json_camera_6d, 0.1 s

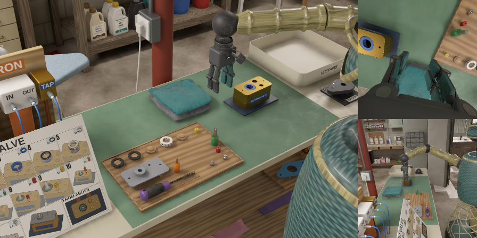R 148 -128 1648, -2 80 60, -79 36 -50, 52. Base. Camera 1043, 3 -80 -60
{"arm": {"position": [0.148, -0.128, 1.648], "rotation": [0.611, 0.487, -0.624, -0.791, 0.357, -0.497], "gripper": 0.052}, "base": [0.000, 0.000, 0.000]}

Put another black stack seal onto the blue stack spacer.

{"arm": {"position": [0.095, -0.103, 1.613], "rotation": [0.612, 0.488, -0.623, -0.791, 0.352, -0.501], "gripper": 0.052}, "base": [0.000, 0.000, 0.000]}
